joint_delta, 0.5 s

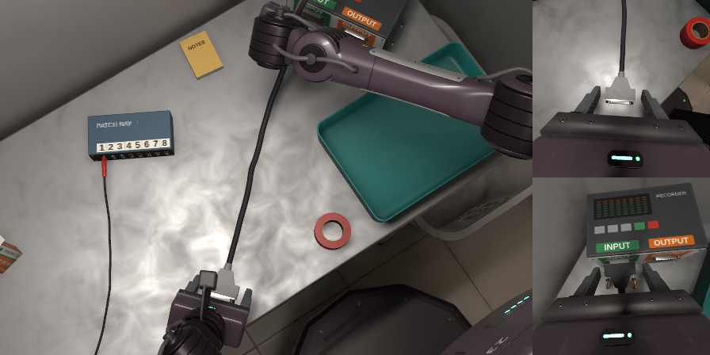R joints 43 8 -50 48 0 -83 -79, 651 -198 68, 25 -54 -80, -91 -42 0, 76. L joints -11 52 -25 108 -39 -23 -146, 380 186 23, 32 -42 -85, -80 -61 0, 74. Torso joints 886. Base. Camera 254 189 1177, 20 -15 -97, -61 -79 0

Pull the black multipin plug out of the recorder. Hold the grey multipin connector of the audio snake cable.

R503496499482499511500460 L506490490491510492488460 B500500500
